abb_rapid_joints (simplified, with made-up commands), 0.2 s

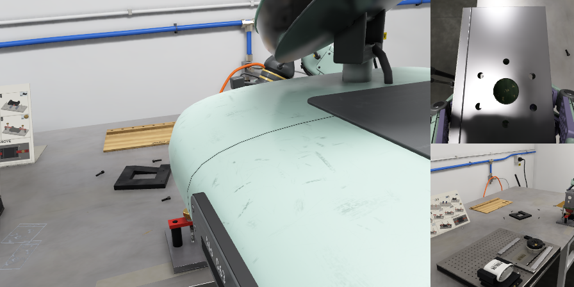R joints 74 98 -46 114 -42 101 -28, 542 -5 214, -1 49 -87, 100 -4 -3, 89. Torso joints 613. Base. Camera -179 238 516, 91 -24 -35, -27 -96 -6
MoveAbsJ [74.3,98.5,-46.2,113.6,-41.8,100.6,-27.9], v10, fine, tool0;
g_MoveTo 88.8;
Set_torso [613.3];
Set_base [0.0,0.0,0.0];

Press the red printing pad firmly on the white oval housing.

MoveAbsJ [74.0,98.8,-45.2,112.8,-40.9,100.5,-27.7], v40, fine, tool0;
g_MoveTo 74.9;
Set_base [0.3,0.1,0.0];
